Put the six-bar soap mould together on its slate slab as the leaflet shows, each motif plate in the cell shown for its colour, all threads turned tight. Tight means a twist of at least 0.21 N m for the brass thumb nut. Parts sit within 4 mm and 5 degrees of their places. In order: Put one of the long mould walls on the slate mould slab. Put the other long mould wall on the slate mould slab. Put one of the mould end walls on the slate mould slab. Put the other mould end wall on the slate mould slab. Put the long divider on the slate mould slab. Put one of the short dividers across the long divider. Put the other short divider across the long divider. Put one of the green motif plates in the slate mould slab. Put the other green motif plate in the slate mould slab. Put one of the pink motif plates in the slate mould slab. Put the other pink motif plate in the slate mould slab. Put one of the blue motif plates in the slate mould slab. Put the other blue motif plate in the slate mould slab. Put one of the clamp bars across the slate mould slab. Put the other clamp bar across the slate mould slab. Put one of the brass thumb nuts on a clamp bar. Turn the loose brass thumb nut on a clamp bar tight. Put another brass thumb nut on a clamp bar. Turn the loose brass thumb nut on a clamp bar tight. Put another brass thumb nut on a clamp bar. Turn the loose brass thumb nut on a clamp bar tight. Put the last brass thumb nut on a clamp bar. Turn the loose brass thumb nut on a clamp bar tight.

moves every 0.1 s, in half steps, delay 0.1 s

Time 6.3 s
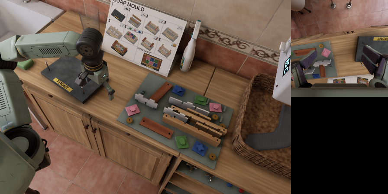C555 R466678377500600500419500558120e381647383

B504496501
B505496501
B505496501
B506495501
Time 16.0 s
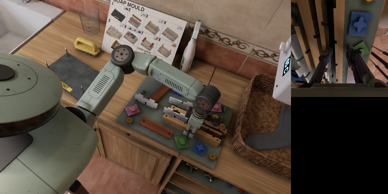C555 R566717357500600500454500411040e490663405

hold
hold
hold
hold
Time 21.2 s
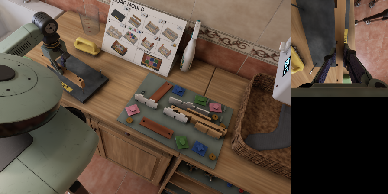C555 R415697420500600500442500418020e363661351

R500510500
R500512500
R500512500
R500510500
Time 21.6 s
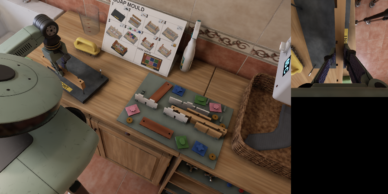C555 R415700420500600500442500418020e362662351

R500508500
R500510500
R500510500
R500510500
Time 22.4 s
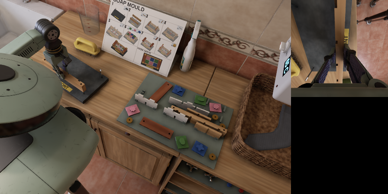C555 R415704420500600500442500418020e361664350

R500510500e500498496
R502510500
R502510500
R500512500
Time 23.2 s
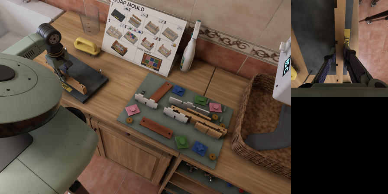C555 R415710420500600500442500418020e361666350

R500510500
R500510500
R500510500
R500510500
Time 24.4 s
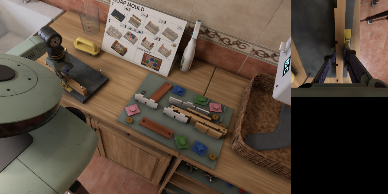C555 R415713420500600500442500418020e360668350

hold
hold
hold
hold
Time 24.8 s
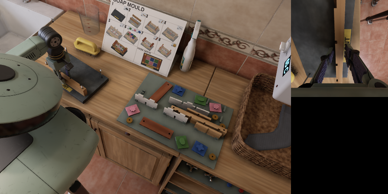C555 R415713420500600500442500418034e360668350

hold
R500480500
R504460498500500500484
R522442491
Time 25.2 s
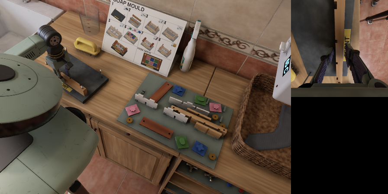C555 R415710420500600500442500418034e360667350

R546434485500498500500
R577448475e521464531
R601466467500498500500e522478549
R615482462498496500500e526486567
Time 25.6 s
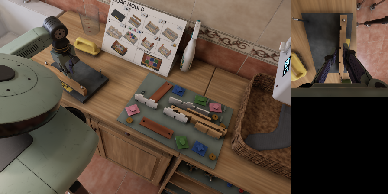C555 R425699416500600500443500418018e364660353

R613492462e533490577
R615498462500498498500e539494585
R615502462500496498500e549494588
R617504460e561500600
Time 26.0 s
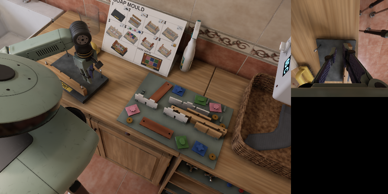C555 R453696407499600500445500416018e371656370

R617506462500498498500e576506608
R619506462500496498500e587496599
R617506462e597480581
R615504462498496498500e605484577
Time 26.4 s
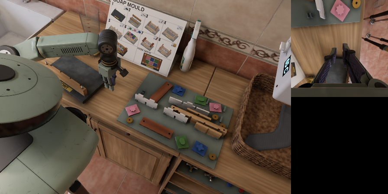C555 R478697399499600500448500415018e388655391

R617504460e617498578
R619506460500498498500e629512576
R617506462502496498500e632512562
R615504462500496498500e632508546
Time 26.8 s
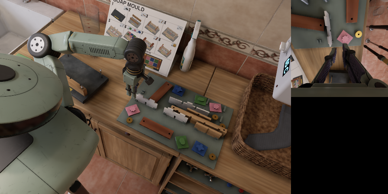C555 R503698390499600500449499414018e413653407

R615506462500496498500e633512534
R617506464e629502516
R617506464500498498500e628508508
R617504462500496498500e630516500
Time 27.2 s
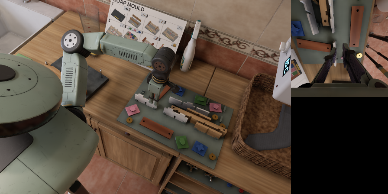C555 R528699382499600500452499412018e442654414

R613506462e620510488
R601506467
R587508473502498496500
R558514484
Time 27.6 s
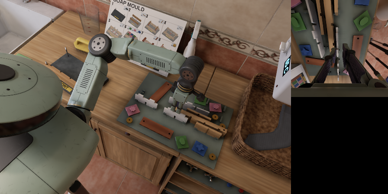C555 R551699374499600500453499412018e469655412

R532520493500498498500
R514518500
R506512502
R500506502
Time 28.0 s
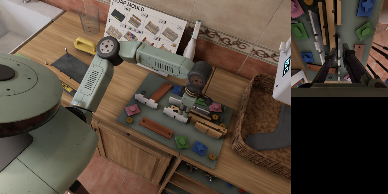C555 R557703372500600500454500411018e476656409

R498504500
R500502500
hold
hold
hold
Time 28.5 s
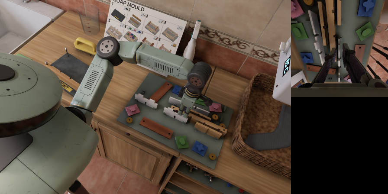C555 R557704372500600500454500411018e476657410

R500512502
R500524502
R500528500
R500524500
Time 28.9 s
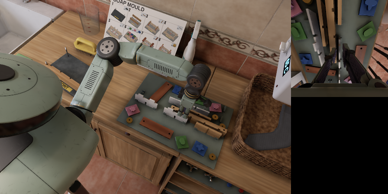C555 R557707372500600500454500411018e476658410

R500516500
R500510500
hold
hold
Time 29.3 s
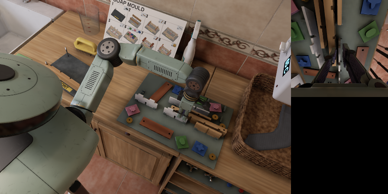C555 R557710372500600500454500411018e476660411

R500500500500500500482
hold
hold
hold
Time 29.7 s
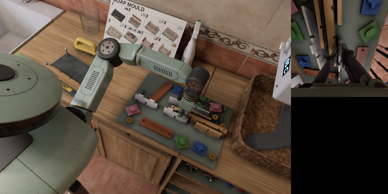C555 R557710372500600500454500411008e476660411

hold
hold
hold
hold
R500482500
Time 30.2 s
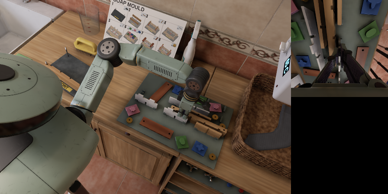C555 R557710372500600500454500411005e476660411

R498468498
R491472484
R487488472
R487504472
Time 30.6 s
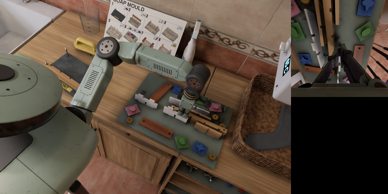C555 R556705370500600500454500411005e476657410

R491512480
R496514490
R498512496
hold
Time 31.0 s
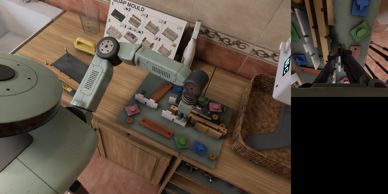C555 R554708366500600500454500411005e476657410

R500502500
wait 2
R500502500
R500506500
R500510500
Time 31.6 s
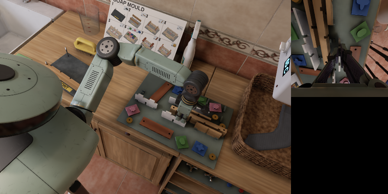C555 R554708366500600500454500411005e476658410

R500508500
R500508500
R500506500
R500504500
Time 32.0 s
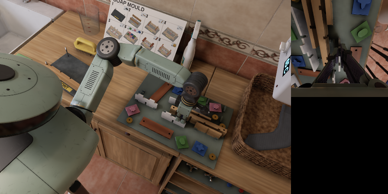C555 R554710366500600500454500411005e476658411

R500500500
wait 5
R500500500500500500518
hold
hold
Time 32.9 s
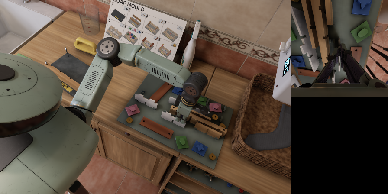C555 R554710366500600500454500411006e476658411

hold
hold
hold
hold
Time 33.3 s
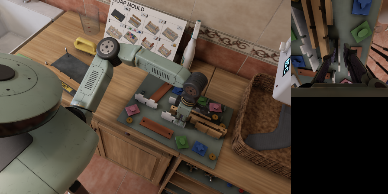C555 R554710366500600500454500411024e476658411

hold
R500478500
R502460506500500500510
R509458532500498500500
R516470558
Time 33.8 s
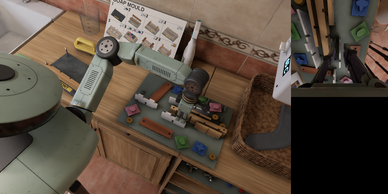C555 R555705367500600500454500411027e476657410

R516490556500498500500
R511508540
R507512522
R502510508
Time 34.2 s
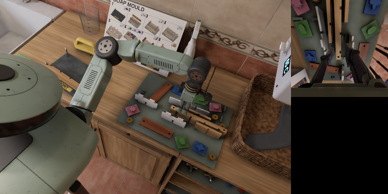C555 R558703378500600500455500410034e475657410

R500508500
hold
hold
hold
R500514500
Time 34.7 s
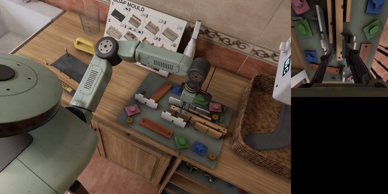C555 R558705378500600500455500411034e475658411

R500528498
R500538500
R500538500
R500534500
